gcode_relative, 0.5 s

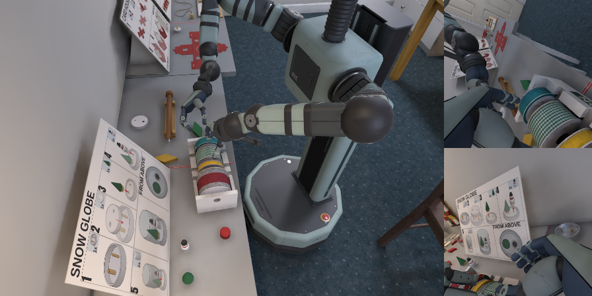R 493 2 153, 4 95 -32, 97 -11 -20, 37, tips 12 14 105, 18 65 106, 3 64 105, -11 65 102. L 469 83 130, 34 -4 -94, 17 98 2, 77, tips 12 4 104, 20 -86 105, 5 -86 105, -9 -34 55. Base. Camera 653 647 839, -23 -59 -77, -93 36 0

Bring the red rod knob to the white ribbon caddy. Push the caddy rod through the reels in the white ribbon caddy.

T1 G91 G1 X9.7 Y-49.6 Z4.4 A-16.3 B0.3 C0.0 S37.4
T2 G91 G1 X1.6 Y28.0 Z32.3 A-1.8 B2.8 C15.8 S49.7
T2 M100 (thumb) 0.1 -9.5 0.3
T2 M100 (index) -0.1 11.1 0.2
T2 M100 (middle) -0.1 11.8 0.0
